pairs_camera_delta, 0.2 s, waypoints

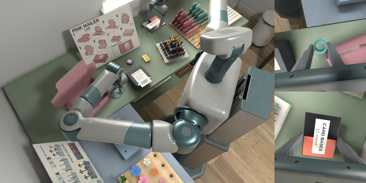R 126 -508 1546, -14 55 83, -67 -66 33, 108. L -121 18 1256, -2 47 88, -79 53 -30, 44. Base. Camera 1185, 3 -47 -88

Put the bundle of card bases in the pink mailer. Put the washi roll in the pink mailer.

R: position x=+1 y=-17 z=-32 rotation rx=-0.2 ry=+0.1 rz=-0.3 grip=-6 | L: position x=+0 y=-17 z=-32 rotation rx=-0.6 ry=-0.1 rz=+0.0 grip=-6 | base forward=+0 left=+0 turn_left=+0.0
